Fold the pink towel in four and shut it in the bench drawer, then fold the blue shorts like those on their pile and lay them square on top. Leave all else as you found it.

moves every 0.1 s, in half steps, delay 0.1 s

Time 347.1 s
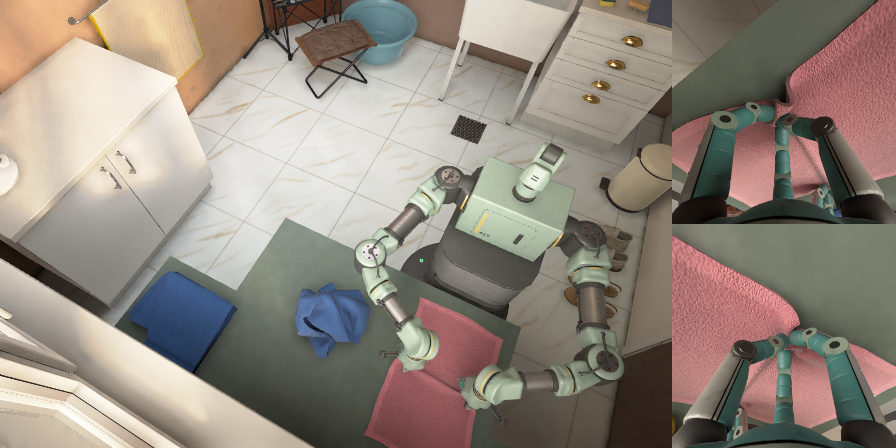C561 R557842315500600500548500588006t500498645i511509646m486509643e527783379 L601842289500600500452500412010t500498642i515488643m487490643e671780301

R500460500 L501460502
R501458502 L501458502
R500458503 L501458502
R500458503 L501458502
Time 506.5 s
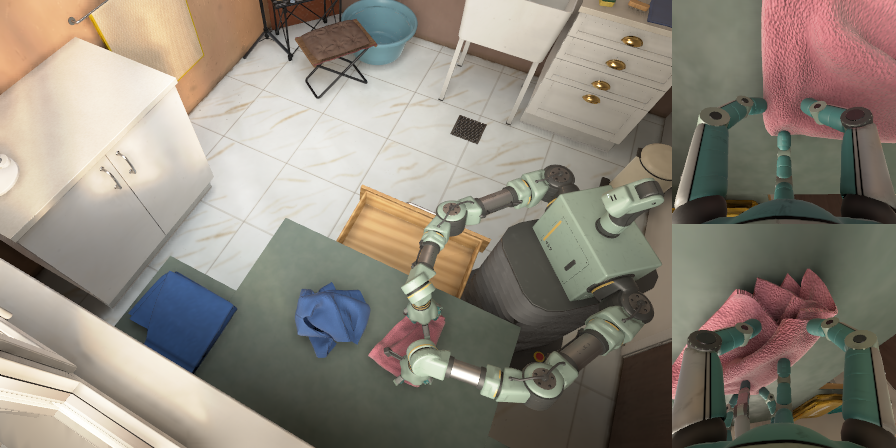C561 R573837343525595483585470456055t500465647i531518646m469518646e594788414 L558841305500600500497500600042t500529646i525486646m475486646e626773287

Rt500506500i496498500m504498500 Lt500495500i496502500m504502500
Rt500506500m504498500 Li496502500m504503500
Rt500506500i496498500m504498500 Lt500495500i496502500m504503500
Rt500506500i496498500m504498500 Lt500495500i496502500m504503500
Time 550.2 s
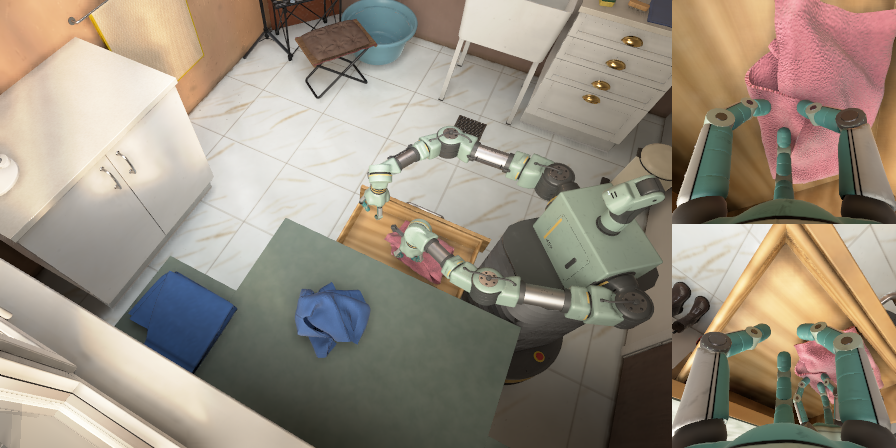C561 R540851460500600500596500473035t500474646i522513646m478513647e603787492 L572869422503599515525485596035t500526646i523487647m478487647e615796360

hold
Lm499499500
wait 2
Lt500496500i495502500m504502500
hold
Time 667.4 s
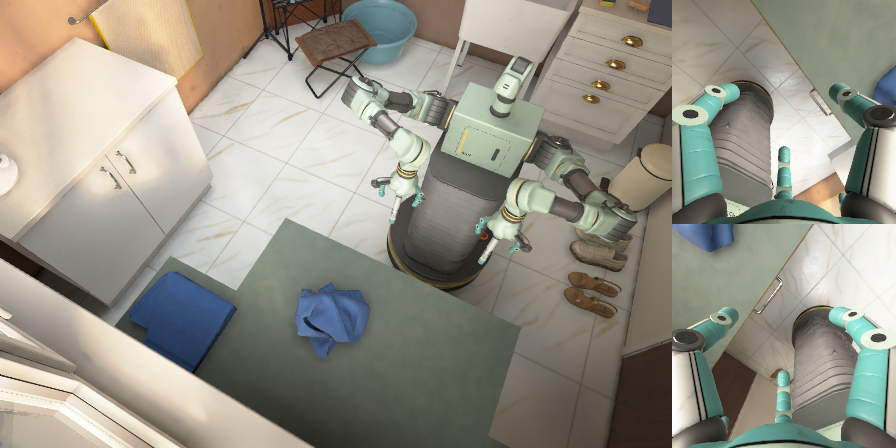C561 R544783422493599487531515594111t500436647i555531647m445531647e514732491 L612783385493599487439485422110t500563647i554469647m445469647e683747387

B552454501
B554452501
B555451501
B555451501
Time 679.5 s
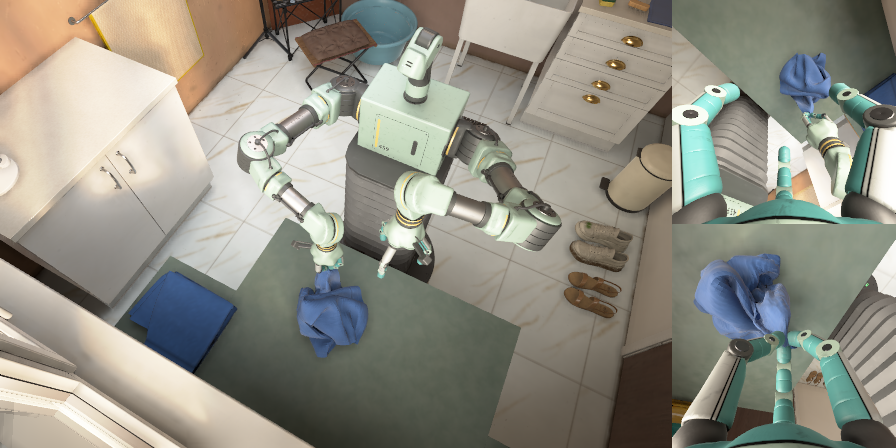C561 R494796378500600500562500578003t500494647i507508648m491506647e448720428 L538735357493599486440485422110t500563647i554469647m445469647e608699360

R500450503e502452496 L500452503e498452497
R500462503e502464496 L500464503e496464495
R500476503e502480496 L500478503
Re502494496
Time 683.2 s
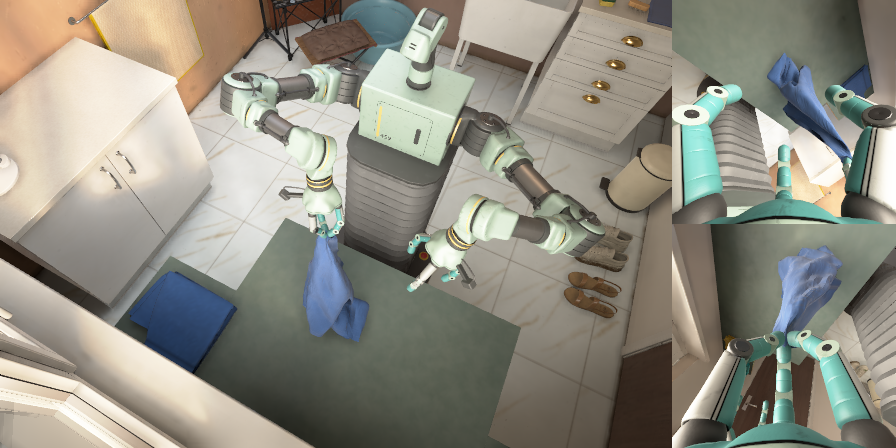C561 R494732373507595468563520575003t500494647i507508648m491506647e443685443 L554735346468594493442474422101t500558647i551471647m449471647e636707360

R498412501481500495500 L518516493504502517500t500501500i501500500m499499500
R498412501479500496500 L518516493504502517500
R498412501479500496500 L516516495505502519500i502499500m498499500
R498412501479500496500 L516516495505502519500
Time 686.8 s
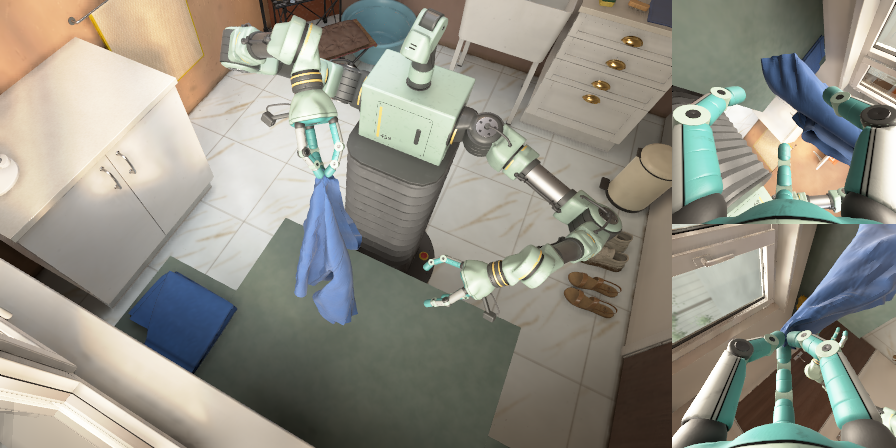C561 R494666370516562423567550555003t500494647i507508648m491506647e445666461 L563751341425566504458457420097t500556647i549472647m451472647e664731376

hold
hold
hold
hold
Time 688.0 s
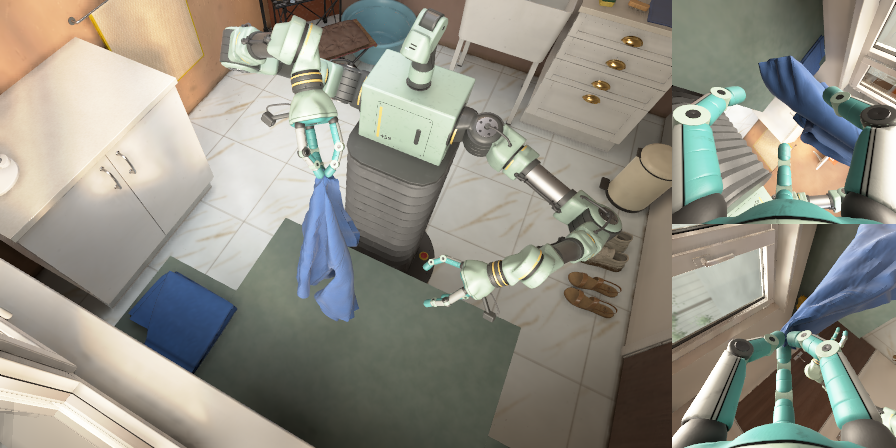C561 R494666370516562423567550555003t500494647i507508648m491506647e445666461 L563751341425566504458457420097t500556647i549472647m451472647e664731376

hold
hold
hold
hold
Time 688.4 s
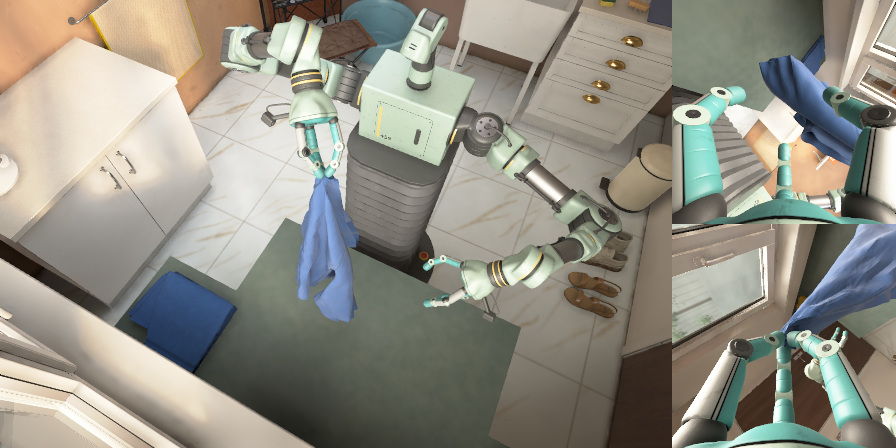C561 R494666370516562423567550555003t500494647i507508648m491506647e445666461 L563751341425566504458457420097t500556647i549472647m451472647e664731376

hold
hold
hold
hold
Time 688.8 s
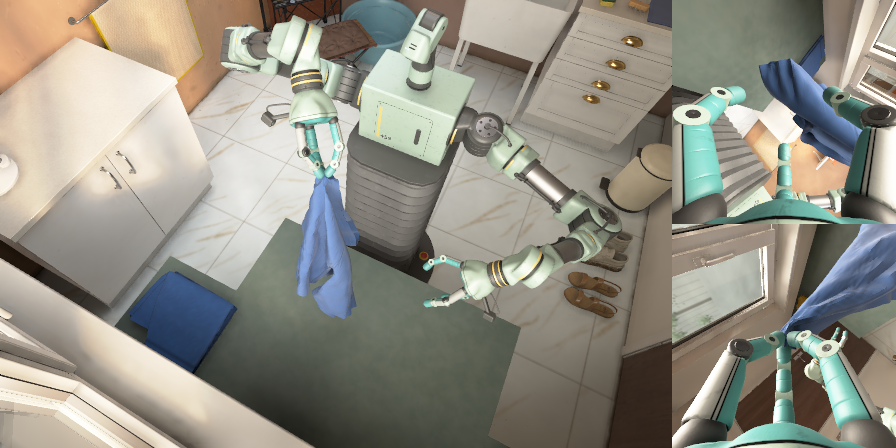C561 R494666370516562423567550555003t500494647i507508648m491506647e445666461 L563751341425566504458457420097t500556647i549472647m451472647e664731376

hold
hold
hold
hold
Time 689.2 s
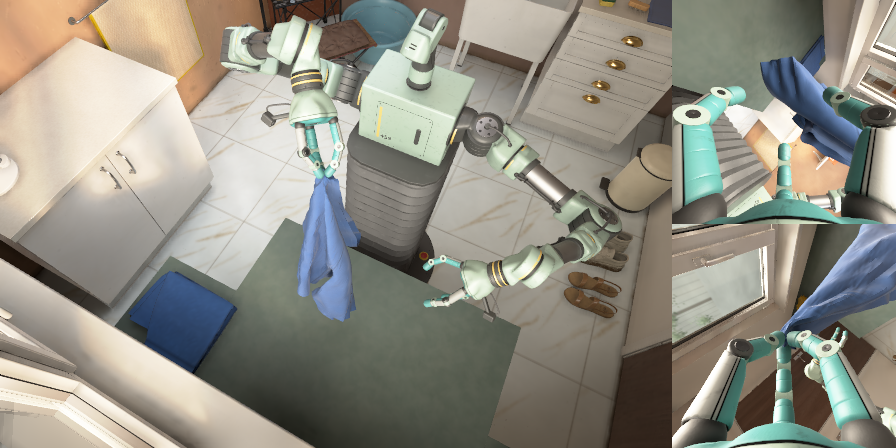C561 R494666370516562423567550555003t500494647i507508648m491506647e445666461 L563751341425566504458457420097t500556647i549472647m451472647e664731376

hold
hold
hold
L497490515504500502500t500499500i499500500m501500500
L491482527508498504500t500495500i493504500m506503500
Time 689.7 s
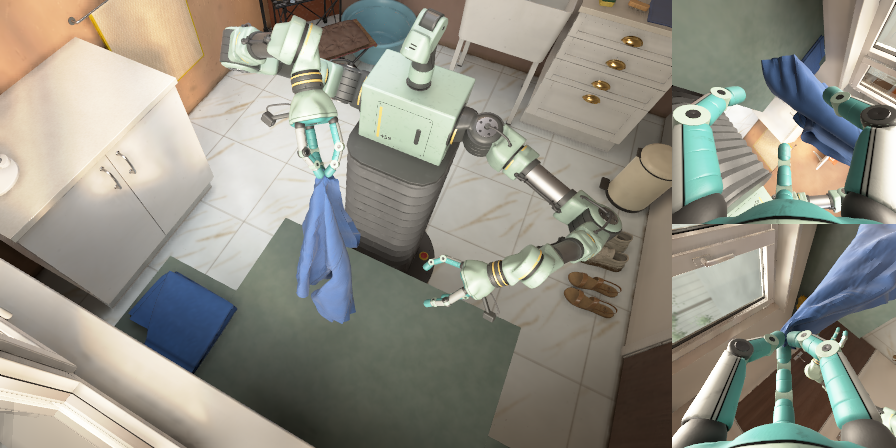C561 R494666370516562423567550555003t500494647i507508648m491506647e445666461 L563751341425566504458457420097t500556647i549472647m451472647e664731376

L487476538512496506500t500497500i498501500m502501500
L485474545513494507500t500493500i491505500m508505500
L483472549515494506500t500499500i500499500m500500499
L480470552518492506500t500495499i491505499m509505499
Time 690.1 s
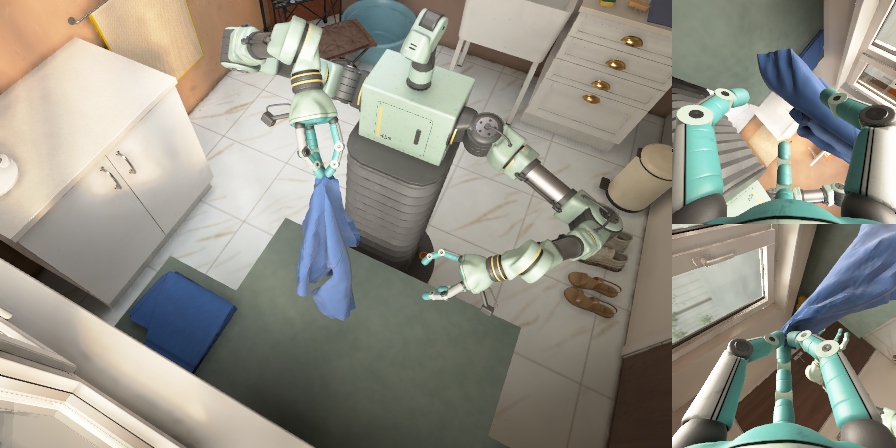C561 R494666370516562423567550555003t500494647i507508648m491506647e445666461 L562748346424564506460461417088t500552647i544475647m455474647e665730376

L476470553519492508500t500500499i501499500m499499500
L471472554520492509500t500499500i500501500m501500500
L468474553522492508500t500500501i502499500m498499500
L466474553522492508500t500497501i499501500m501501500
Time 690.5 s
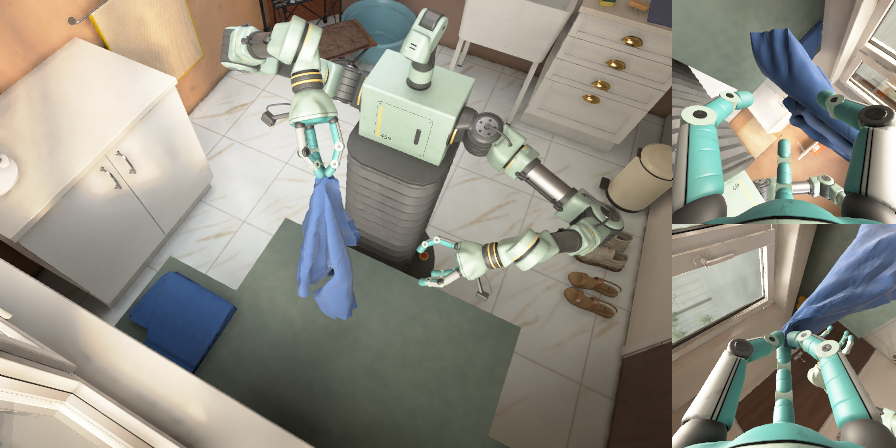C561 R494666370516562423567550555003t500494647i507508648m491506647e445666461 L557743355420560509466469411081t500549646i541476647m458476646e665730377

L463476550523492510500t500495500i493504500m507504500
L460478550523490510500t500497500i497502500m503502500
L459482548525490508500t500494499i493504499m507504499
L457484545525490508500t500487498i485508497m514508497
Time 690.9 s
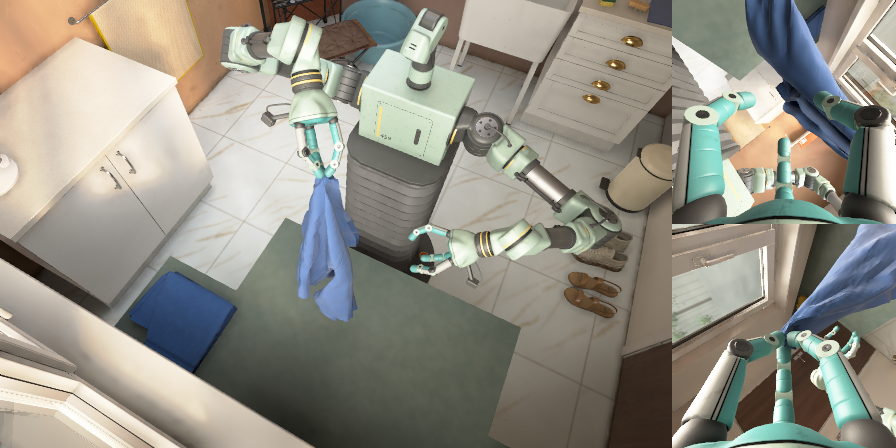C561 R494666370516562423567550555003t500494647i507508648m491506647e445666461 L552740361418555512471477407073t500546647i538478647m462478646e664731376

L455486543525490508500t500497500i497502500m503502500
L453488540523490510500t500493499i492504499m508505499
L452490539523492510500t500503501i506497502m495497502
L452494536523492510500
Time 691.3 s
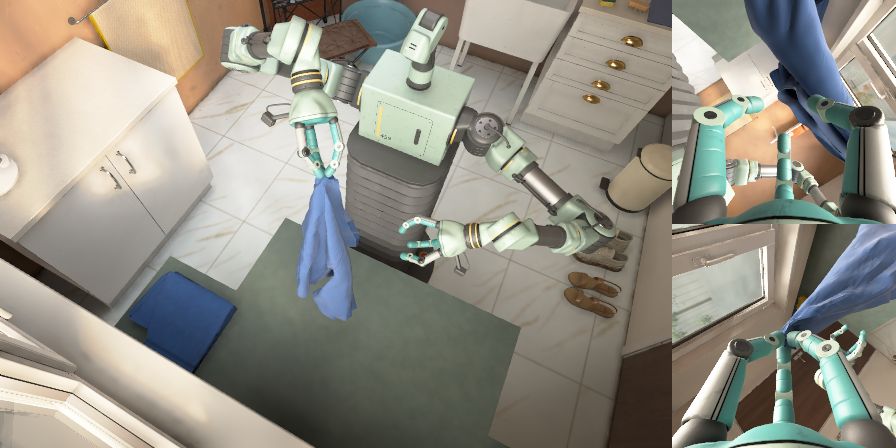C561 R494666370516562423567550555003t500494647i507508648m491506647e445666460 L545738368414550515477489403056t500538646i530483646m470483645e660733373

L451496531519494508500
L450500527
L451502521
L450504517501498502500
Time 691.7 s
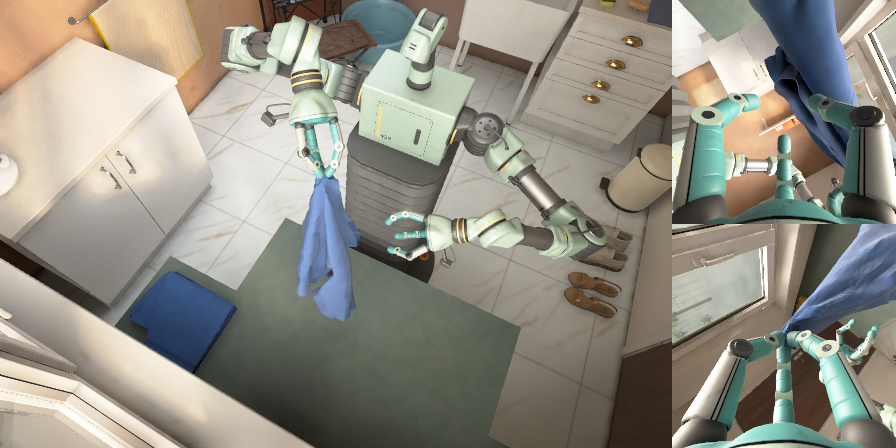C561 R494666370516562423567550555003t500494647i507508648m491506647e446666460 L536738373412544517481500402063t500540647i534480647m466480647e653736368

L452506513
L455508511
L459508510
L464506506
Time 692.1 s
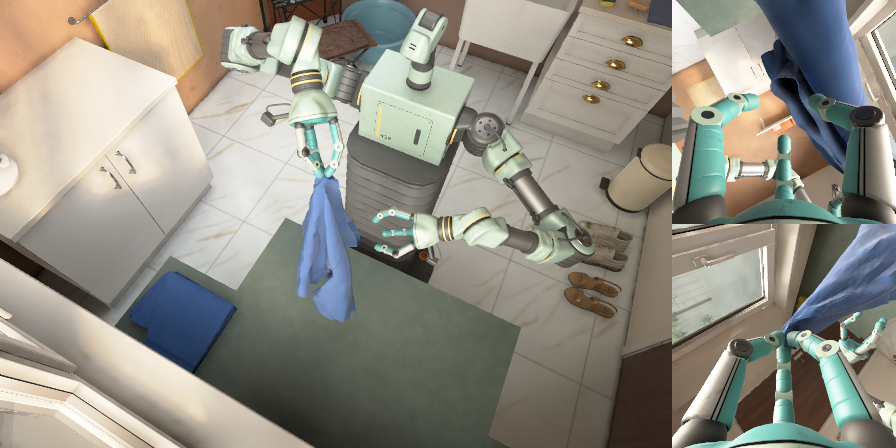C561 R494666370516562423567550555003t500494647i507508648m491506647e446666461 L530739374411543516482500402064t500540647i534480647m466480647e648738365

L475504504
hold
hold
hold
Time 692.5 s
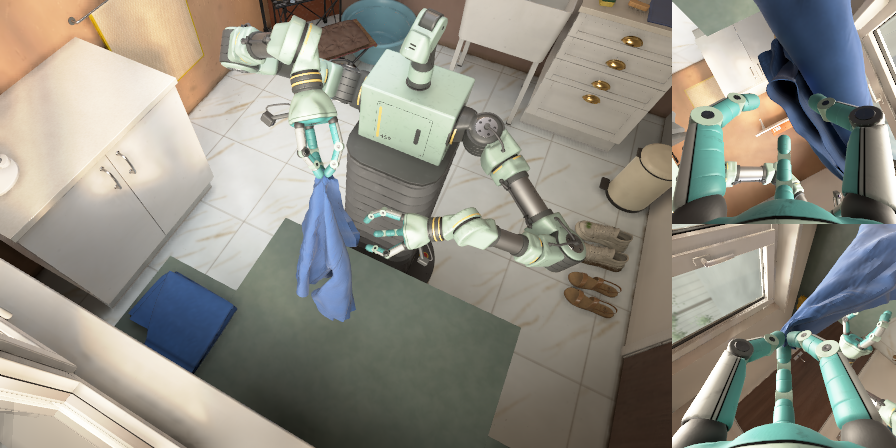C561 R493666370516562423567550555003t500494647i507508648m491506647e445666461 L525740375411543516482500402064t500540647i534480647m466480647e643739363

hold
hold
hold
L500498503
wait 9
L494500505
L488504507
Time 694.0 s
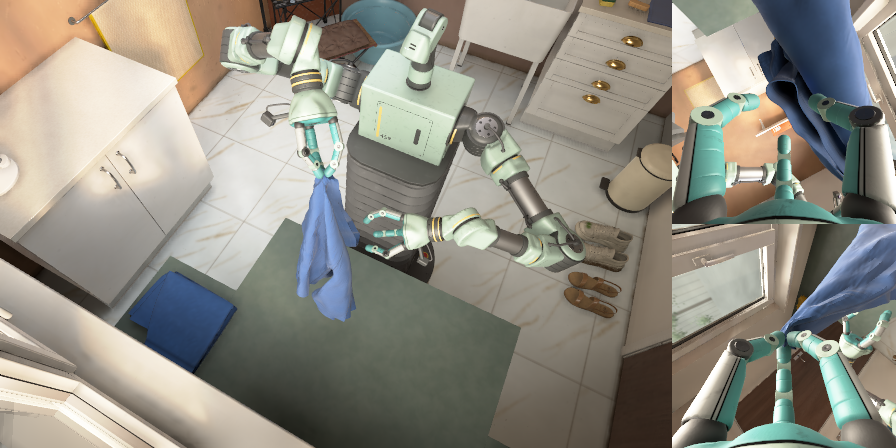C561 R493666370516562423567550555003t500494647i507508648m491506647e445666461 L525740375411543516482500402064t500540647i534480647m466480647e643739363

L479508509
L472510510
L467514511
L466514512
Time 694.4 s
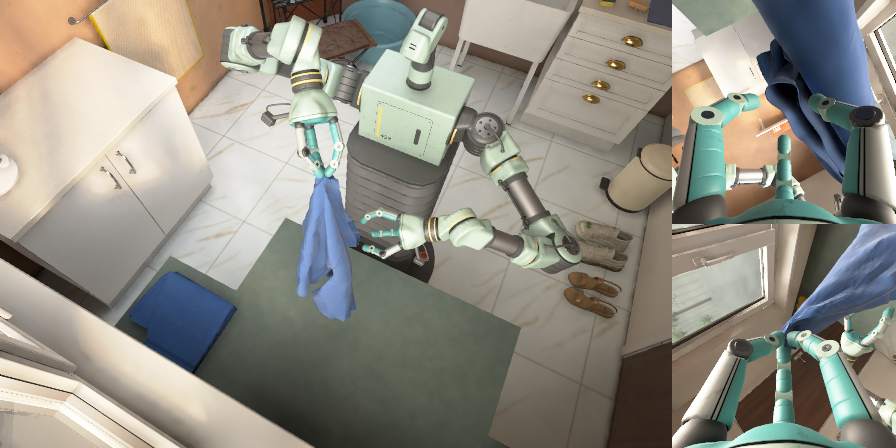C561 R494666370516562423567550555003t500494647i507508648m491506647e445666461 L522742375411543516482500402064t500540647i534480647m466480647e639741362

L464516513
L464516513e460506488
L464516513e463508489
L466514512
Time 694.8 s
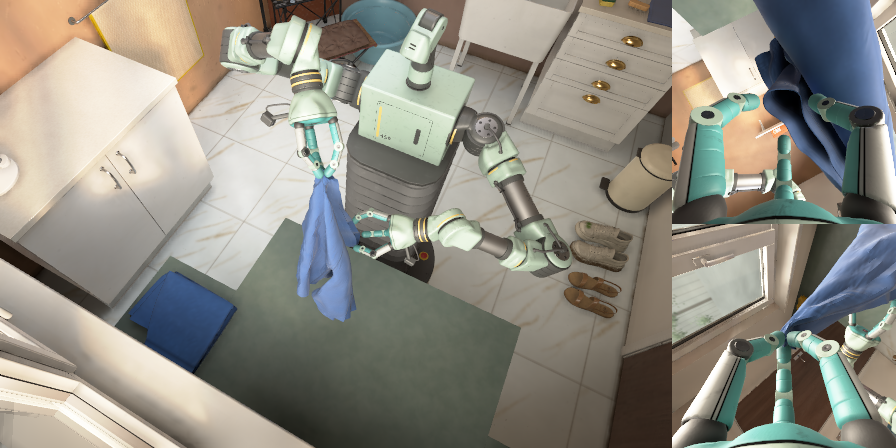C561 R493666370516562423567550555003t500494647i507508648m491506647e445666461 L517744377411544516482500402064t500540647i534480647m466480647e634742360

L470510511
L476508509
hold
hold
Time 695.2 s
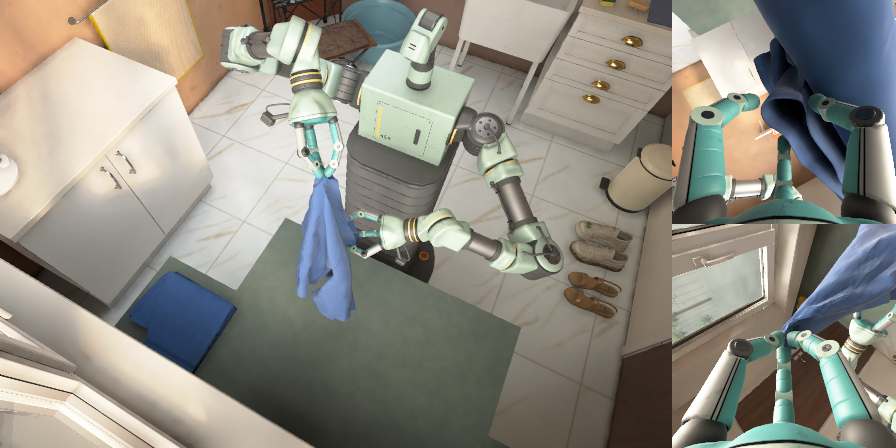C561 R493666370516562423567550555003t500494647i507508648m491506647e446666461 L511747378411544516482500402064t500540647i534480647m466480647e629744359

L498498504
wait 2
Lt500496500i496502500m504502500
Lt500495500i495503500m505503500
Lt500495500
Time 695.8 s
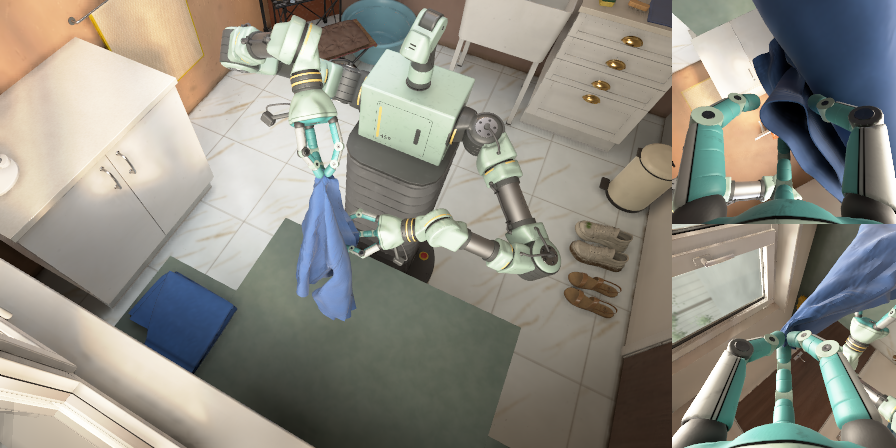C561 R493666370516562423567550555003t500494647i507508648m491506647e446666461 L511747378411544516482500402060t500538647i533481647m467481647e628744359

Lt500495500i495503500m505503500
Lt500495500i495503500m505503500
Lt500495500i495503500m505503500
Lt500495500i495503500m505503500
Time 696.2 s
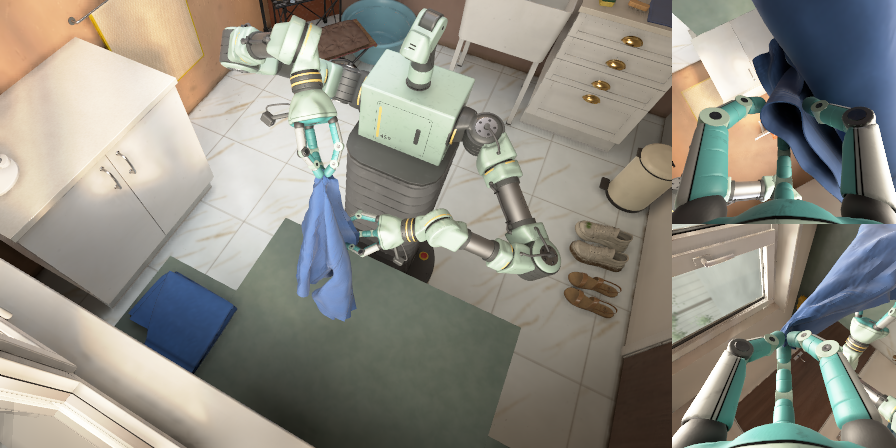C561 R493666370516562423567550555003t500494647i507508648m491506647e446666461 L510747378411544516482500402045t500531647i526485647m474485647e628744359

Lt500495500i495503500m505503500
Lt500495500i495503500m505503500
Lt500495500i495503500m505503500
Lt500495500i495503500m505503500
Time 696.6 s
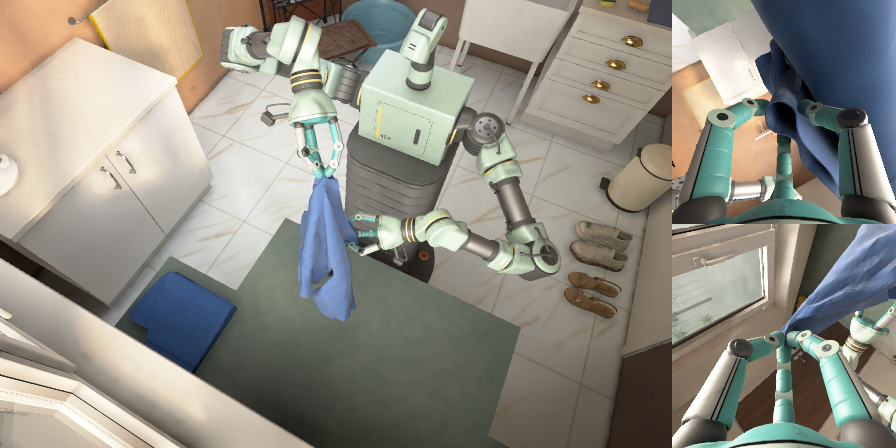C561 R493666370516562423567550555003t500494647i507508648m491506647e446666461 L510747378411544516482500402032t500525647i521488647m480488647e628744359

Lt500495500i494503500m505503500
Lt500495500i494503500m505503500
Lt500495500i494503499m505503499
Lt500495500i494503499m505503499
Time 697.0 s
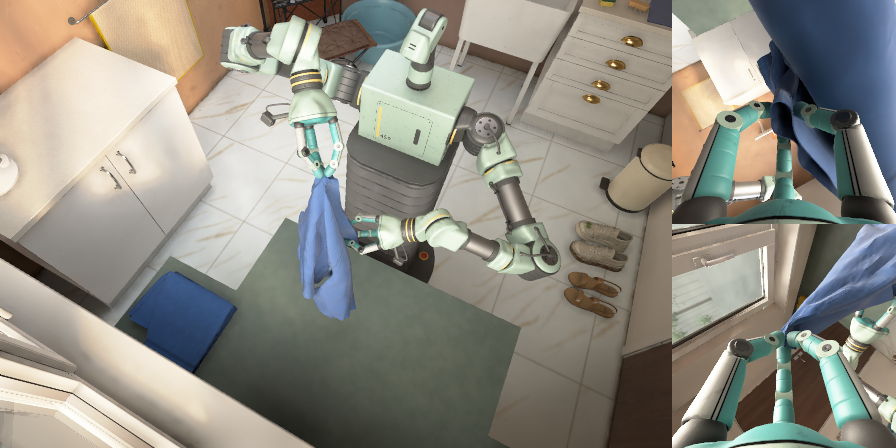C561 R493666370516562423567550555003t500494647i507508648m491506647e446666461 L511747378411544516482500402019t500519647i514491647m485492647e628744359

Lt500495500i495503500m505503500
Lt500495500i495503500
Lt500495500i495503500m504502500
Lt500495500i495503500m505503500
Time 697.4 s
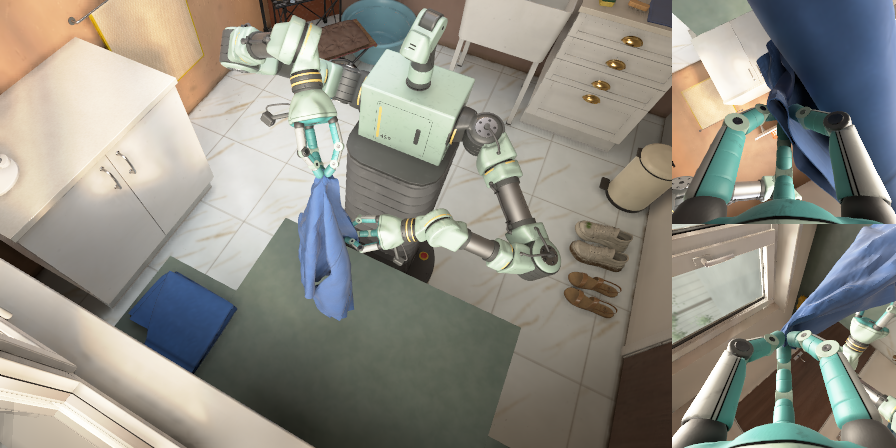C561 R493666370516562423567550555003t500494647i507508648m491506647e446666461 L511747378411544516482500402009t500513647i510494647m490494647e629744359

Lt500495500i495503500m505503500
Lt500494500i494504499m505503500
Lt500493499i492505498m506504499
Lt500497498i496503497m507505498
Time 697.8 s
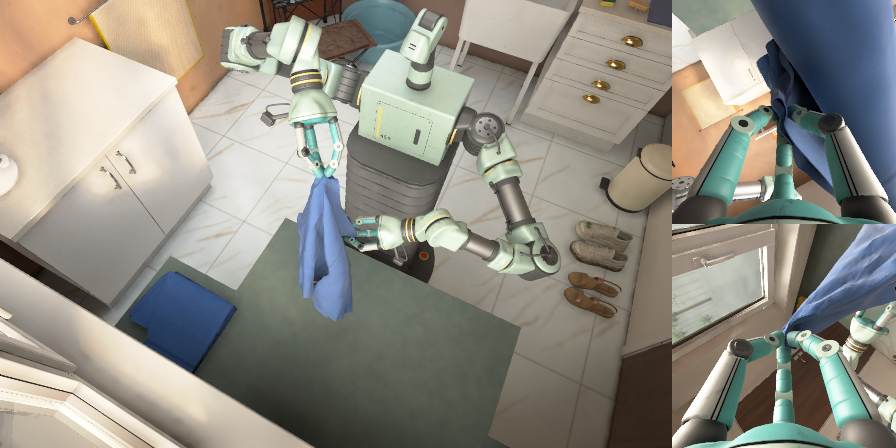C561 R493666370516562423567550555003t500494647i507508648m491506647e446666461 L511747378411543516482500402004t500511649i508494650m492495649e629744359

Lt500490495i488508493m511507494
Lt500478488i475516481m524514482
Lt500468480i464522468m534520468
Lt500466477i462524462m535523464
Lm534523464
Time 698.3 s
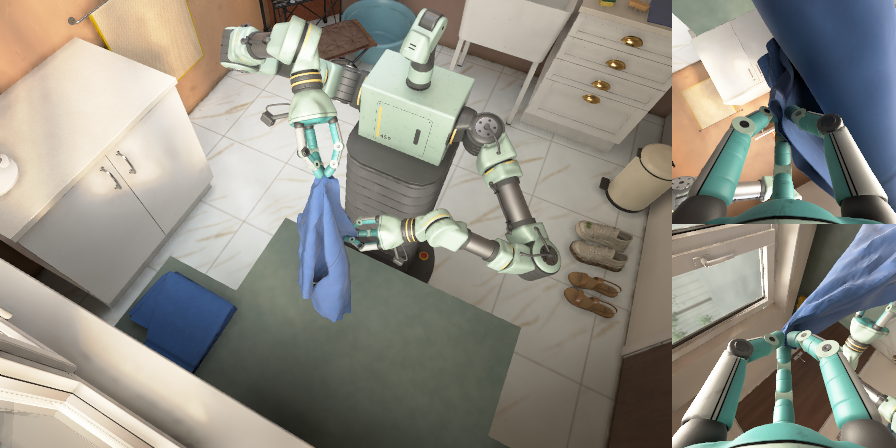C561 R493666370516562423567550555003t500494647i507508648m491506647e446666461 L511747378411543516482500402001t500510648i506494649m496494648e629744359

hold
hold
hold
hold
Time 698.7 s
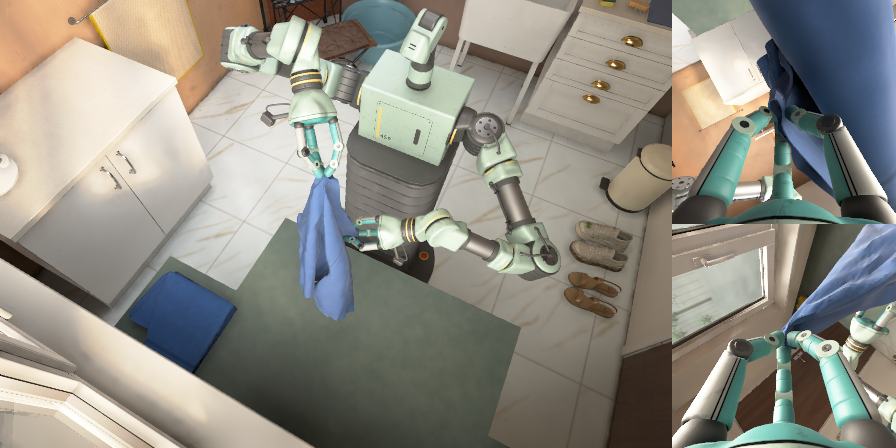C561 R493666370516562423567550555003t500494647i507508648m491506647e446666461 L511747378411543516482500402000t500509648i506494649m496494648e629744359

hold
hold
hold
hold
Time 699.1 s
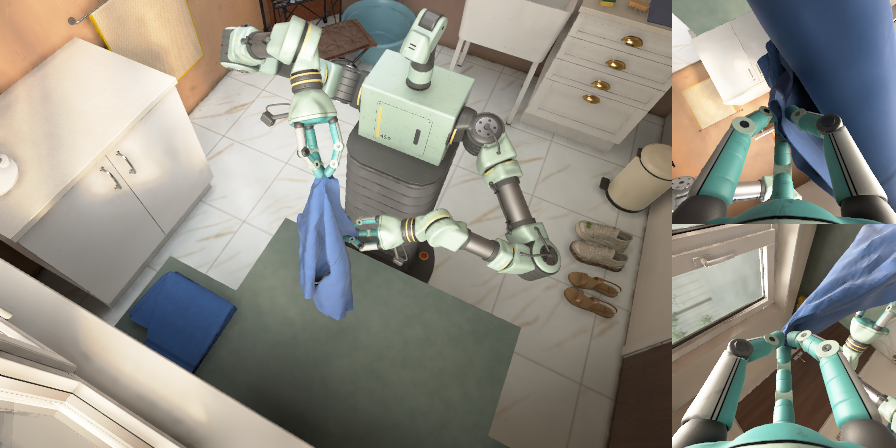C561 R493666370516562423567550555003t500494647i507508648m491506647e446666461 L511747378411543516482500402000t500509648i506494649m496494648e629744359

hold
hold
hold
hold
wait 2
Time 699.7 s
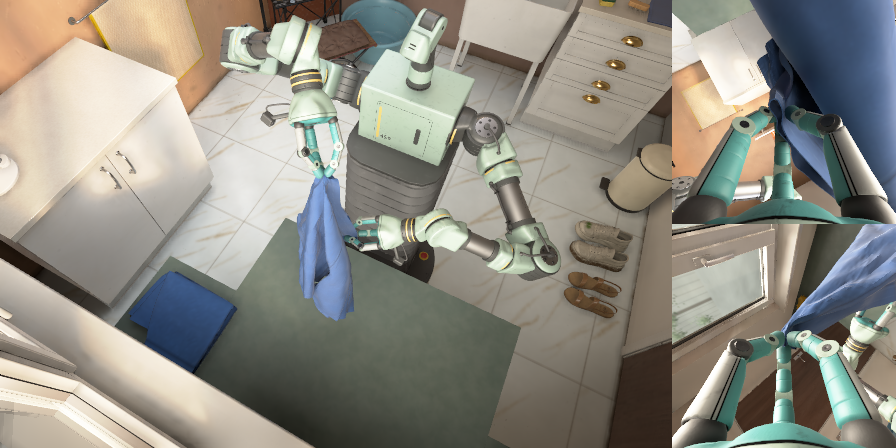C561 R493666370516562423567550555003t500494647i507508648m491506647e446666461 L511747378411543516482500402000t500509648i506494649m496494648e629744359

hold
hold
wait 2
R498494507500498500500 L507492502499500498500
R493492511501498502500 L513488500498502497500
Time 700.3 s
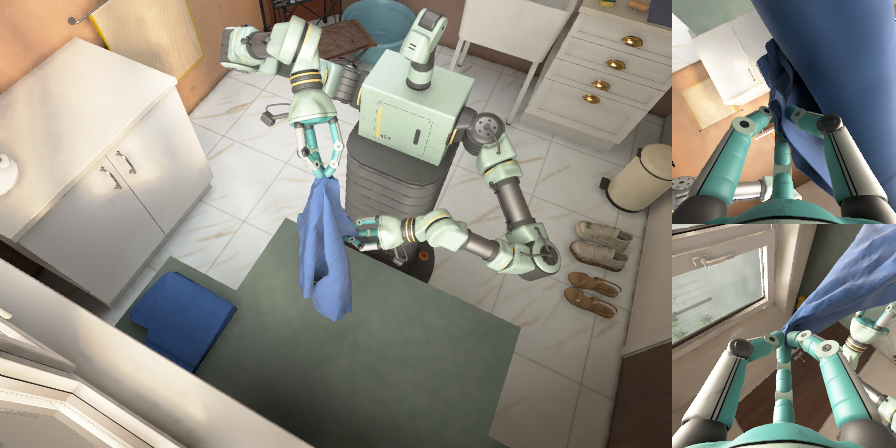C561 R493666370516562423567550555003t500494647i507508648m491506647e446666461 L511747378411544516482500402000t500509648i506494649m496494648e629744359

R490488516502496503500 L520480497496502495500
R487486518501494504500 L523476494495502494500
R485484520501494504500 L528474493495502494500
R483484521501492504500 L529470492494502492500
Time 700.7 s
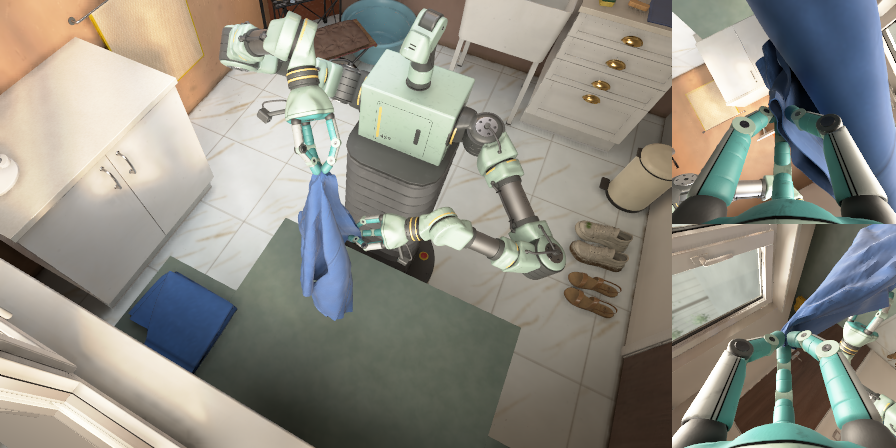C561 R491664372517563425564551557003t500494647i507508648m491506647e445666462 L514744377413547516481498402000t500509648i506494649m496494648e631740359

R483484524504492505500 L532468492492502493500
R482486525504492505500 L532464492491502492500
R479486525505492506500 L535462490493502491500
R480488526505492506500 L535460490491502489500
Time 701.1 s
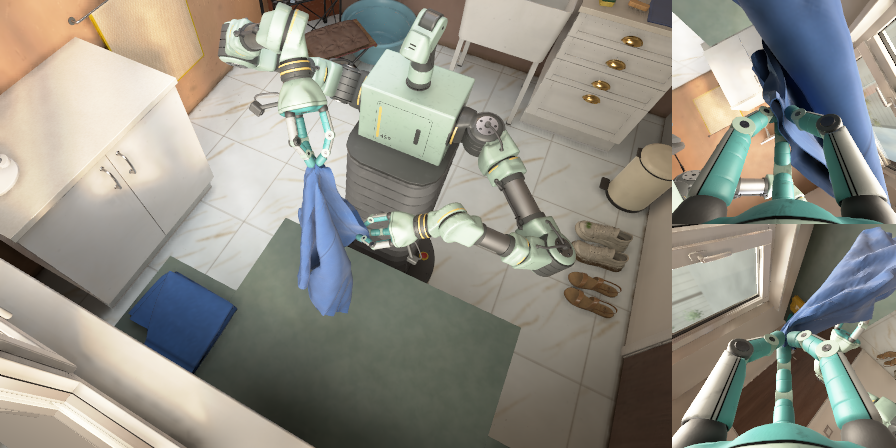C561 R489663375519565426561551561003t500494647i507508648m491506647e445666464 L519740375415550515480495402000t500509648i506494649m496494648e634736359

R478488527505490506500 L538456490491502489500
R480490529503490508500 L538454490490502490500
R480492529503490508500 L540452489490502490500
R481494531505490506500 L538450487491502489500
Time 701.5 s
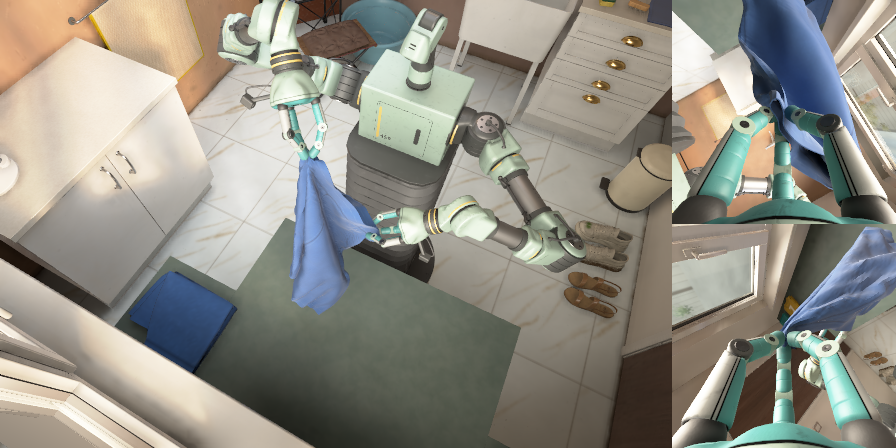C561 R486662379520568429556552565003t500494647i507508648m491506647e444665466 L525734373418556513479492403000t500509648i506494649m496494648e637729359

R480496529505488506500 L541448488490504487500
R481498531505488506500 L540448489490504487500
R481502531506488508500 L538448487488504489500
R482506532506488508500 L537448489488502489500
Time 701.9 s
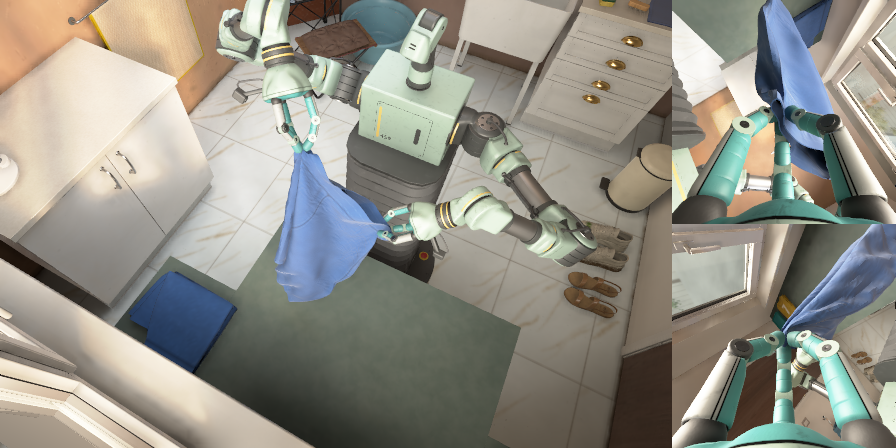C561 R482662383522571433550552570003t500494647i507508648m491506647e443665469 L531726370422562512476488404000t500509648i506494649m496494648e639722360

R484508531506488508500 L537446489488502489500
R484512531506488508500 L538446490489502486500
R485514530505488509500 L535448490489504486500
R487518528505488509500 L535448490489504486500
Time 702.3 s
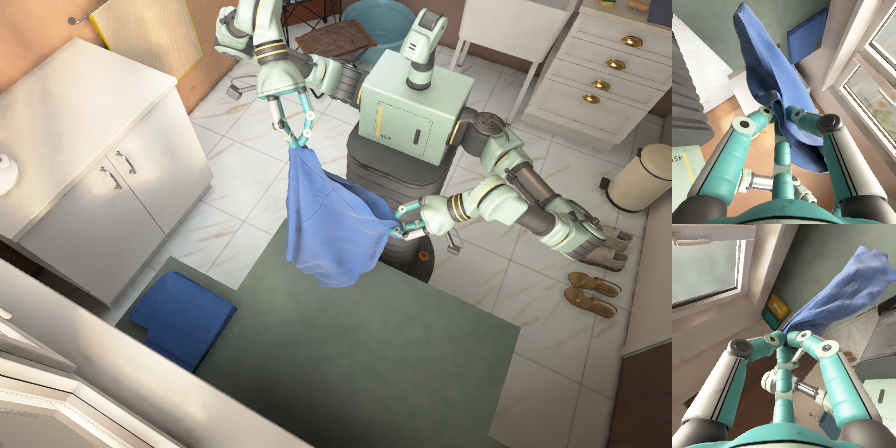C561 R479664388523574437542551575003t500494647i507508648m491506647e441666472 L538717368427568508474483405000t500509648i506494649m496494648e641713361

R487522528505488509500 L533450489488504489500
R490526529506488508500 L531450491488502489500
R491528527506488508500 L529452492488502489500
R494530528506488508500 L527452492490502487500
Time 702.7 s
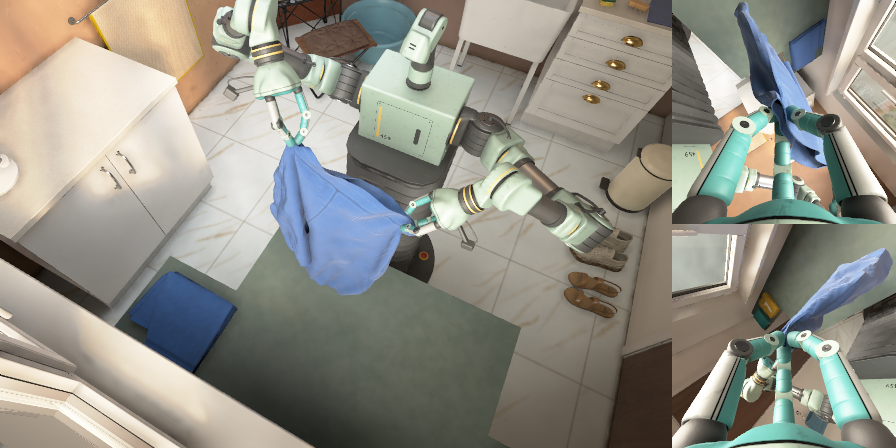C561 R478668392523577440535550579003t500494647i507508648m491506647e439667474 L543711366431572506471480407000t500509648i506494649m496494648e641708362

R494530525505488506500 L525452493490502487500
R497532525505488506500 L523454494490502487500
R499534524505488506500 L522456495488502489500
R500534523506490508500 L521458494488504489500
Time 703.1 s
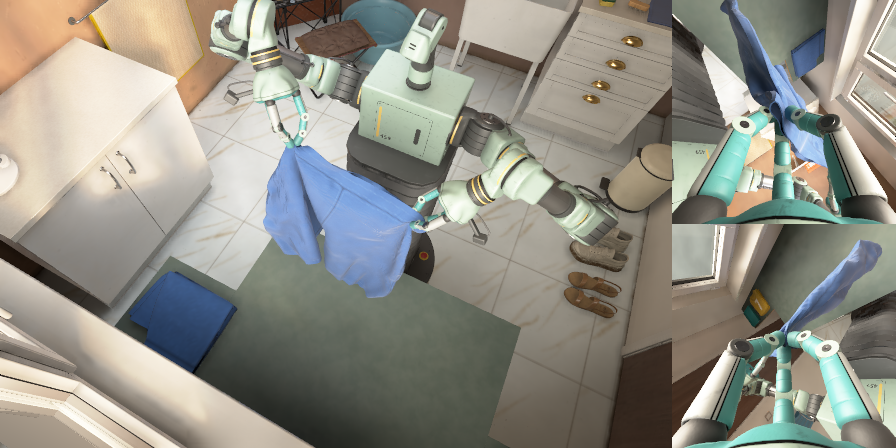C561 R477673395524579444528549582002t500494647i506508648m490506647e437670476 L547704364437577502468477408000t500509648i506494649m496494648e640701364

R502534522506490508500t500528479 L519460495490504490500
R502534519505490506500 L517462496491502489500
R502534519505490506500 L516462498491502492500
R504534517504490505500 L513464500491502492500
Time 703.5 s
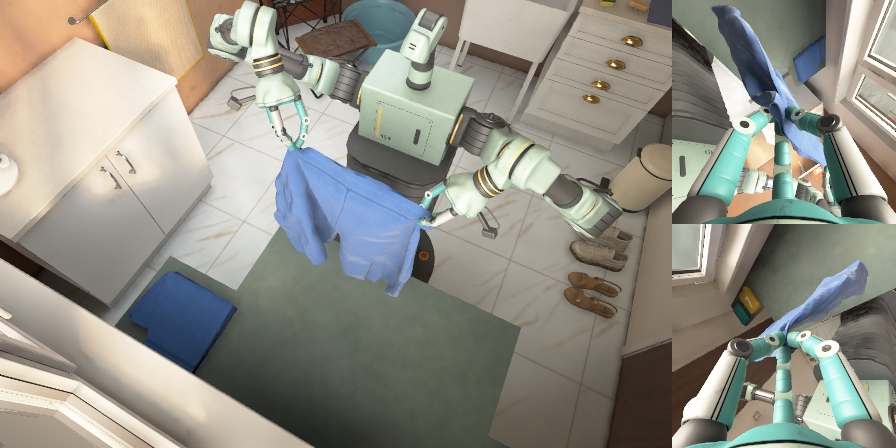C561 R477680398524582449520547586002t500494646i506508648m490505647e434673478 L550697363442581499465473410000t500509648i506494649m496494648e639693365

R505532516504492505500 L510466500491502492500
R504530515504492505500 L508470501493502491500
R506526513504494505500 L507472499494502492500
R504524512504494505500 L508474501495502494500
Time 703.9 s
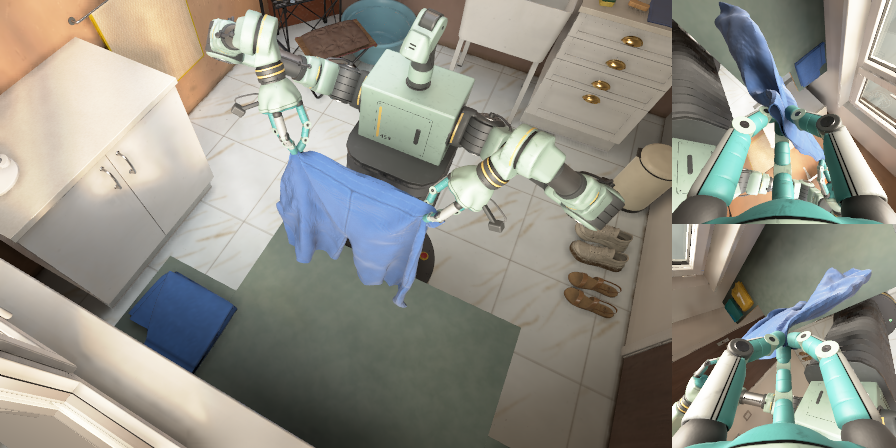C561 R477685400524584451516546587002t500494647i506508648m490505647e433674479 L551693362445584496463471412000t500509648i506494649m496494648e638689367

R506522511502494503500 L507476502493502495500
R506518508502494503500 L507480502
R506512508 L504484502496500498500
hold
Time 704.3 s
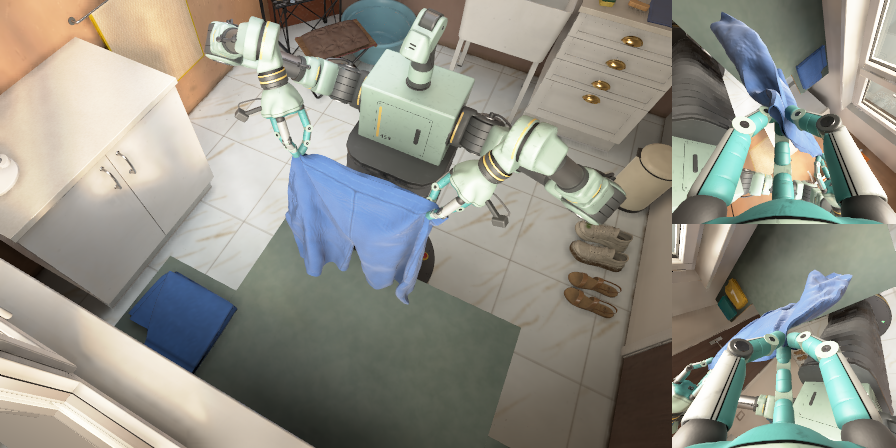C561 R478689402524585453512545588002t500494647i505508647m490505647e432676479 L552690362448585494461470413000t500509648i506494649m496494648e637686368

L502494503499500498500
hold
hold
hold
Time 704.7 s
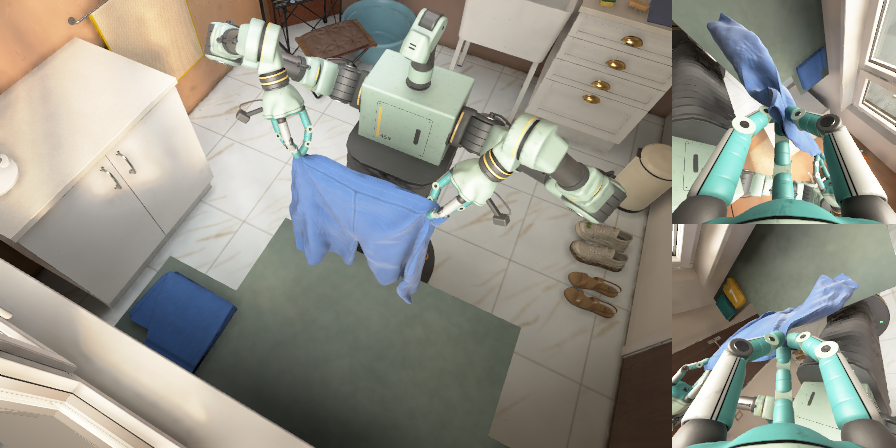C561 R478690402524585454511545589002t500493647i505508647m490505647e431676479 L552690362448585494461470413000t500509648i506494649m496494648e636685368

hold
hold
hold
hold
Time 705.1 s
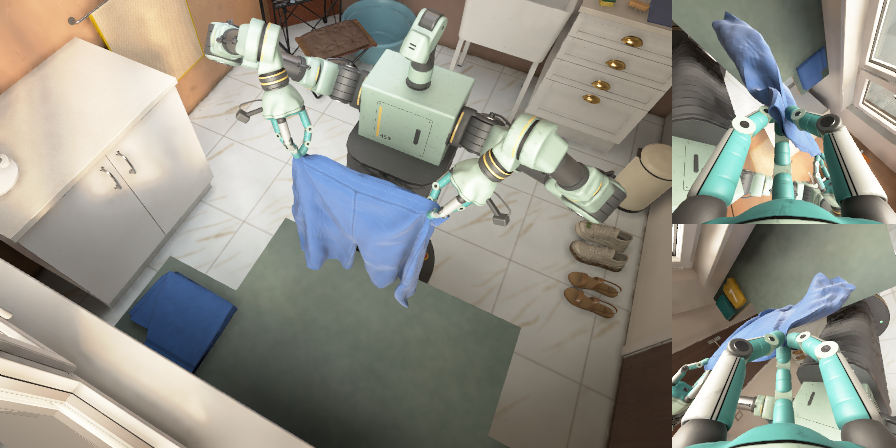C561 R478690402524585454512545589002t500493647i505508647m491505647e431676479 L552690362448585494461470413000t500509648i506494649m496494648e636685368

hold
hold
hold
hold
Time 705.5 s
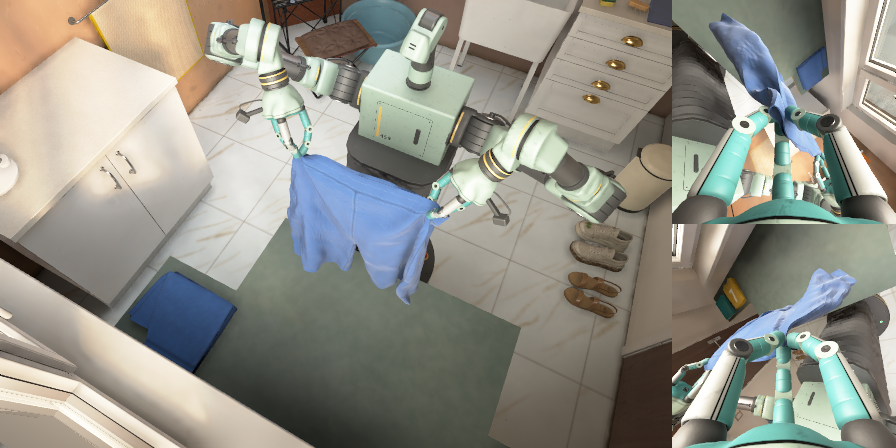C561 R478690402524585454512545589002t500493647i505508647m491505647e431676479 L552690362448585494461470413000t500509648i506494649m496494648e636685368

hold
hold
hold
hold
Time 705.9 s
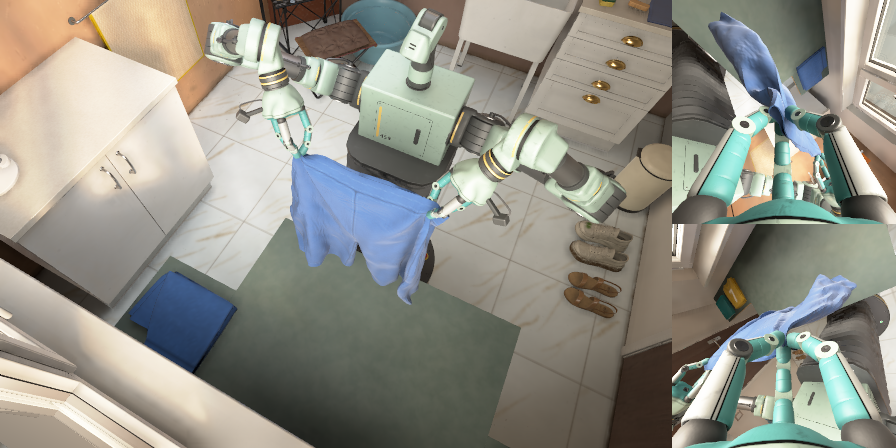C561 R478690402524585454512545589002t500493647i505508647m491505647e431676479 L552690362448585494461470413000t500509648i506494649m496494648e636685368

hold
hold
hold
hold
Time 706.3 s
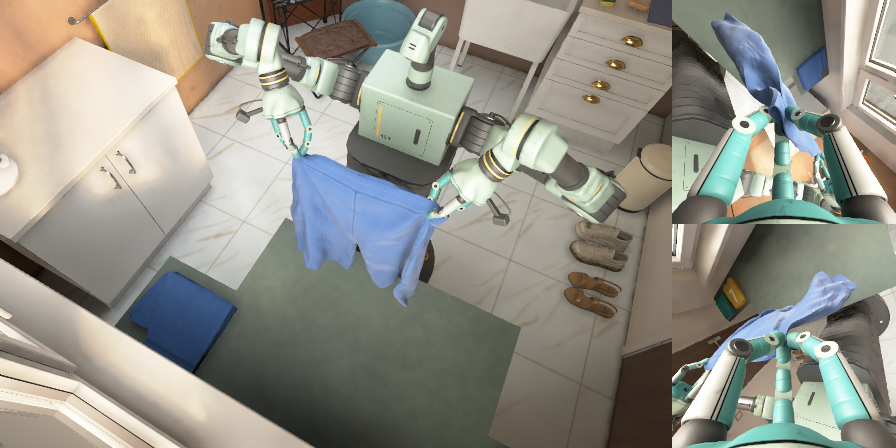C561 R478690402524585454512545589002t500493647i505508647m491505647e431676479 L552690362448585494461470413000t500509648i506494649m496494648e636685368

hold
hold
hold
hold
